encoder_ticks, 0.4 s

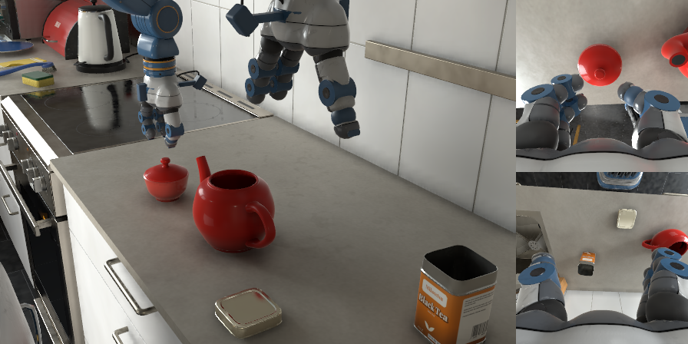R joints -21 20 -12 90 -16 75 -75, 466 -167 346, 0 0 -100, 0 100 0, 115, tips 0 -72 116, 15 70 117, -15 70 117. L joints 10 39 -12 84 -15 52 80, 519 356 139, 0 0 -100, 0 -100 0, 40, tips 0 31 114, 15 -31 116, -15 -31 116. Torso joints 296. Camera 107 -660 528, 48 78 -40, 85 -52 0
1807,2271,1914,3074,1861,2899,1194,115,0,-72,116,15,70,117,-15,70,117,2162,2489,1917,3006,1878,2641,2958,40,0,31,114,15,-31,116,-15,-31,116,296

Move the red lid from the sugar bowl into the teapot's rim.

1807,2271,1914,3074,1861,2899,1194,115,0,-72,116,15,70,117,-15,70,117,2166,2495,1916,3005,1878,2633,2956,50,0,37,116,15,-36,118,-15,-36,118,296
